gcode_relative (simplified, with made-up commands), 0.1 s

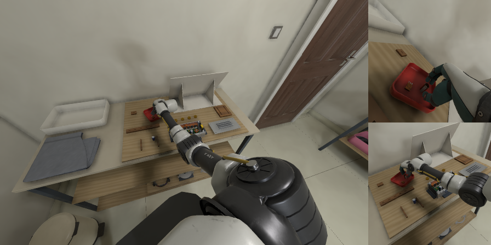R 714 -339 55, 35 -1 -94, 94 -3 35, 26, tips 15 26 124, 23 67 125, 6 67 125, -10 40 63, -21 40 58. Base. Head -39 45. Camera 70 -55 658, 52 -44 -73, -63 -78 2

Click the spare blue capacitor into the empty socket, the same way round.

G91 G1 X-0.5 Y0.4 Z5.4 A0.0 B0.0 C0.0 S25.7
